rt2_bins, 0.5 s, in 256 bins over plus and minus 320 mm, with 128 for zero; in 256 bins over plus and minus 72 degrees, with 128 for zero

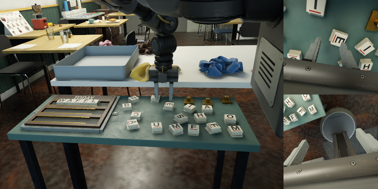R 315 41 330, 0 0 -100, 0 -100 0, 110. L 494 401 54, 0 0 -100, 5 -100 0, 44. Base. Camera -294 274 437, 87 24 -42, 25 -97 -5

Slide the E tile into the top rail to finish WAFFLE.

0 128 128 128 128 128 128 0 128 123 126 128 128 120 154 128 128 128
